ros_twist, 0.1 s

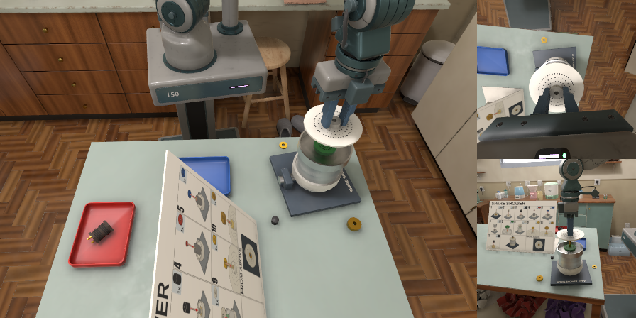R 523 243 209, 1 0 -100, -2 100 0, 25. Base. Camera 892 -24 627, -59 13 -80, 20 98 1

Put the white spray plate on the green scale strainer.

twist: {linear: {x: 0.002, y: 0.003, z: -0.014}, angular: {x: 0.00, y: 0.00, z: 0.00}}
gripper: {position: 0.020}
cmd_vel: {linear: {x: 0.000, y: 0.000}, angular: {z: 0.00}}
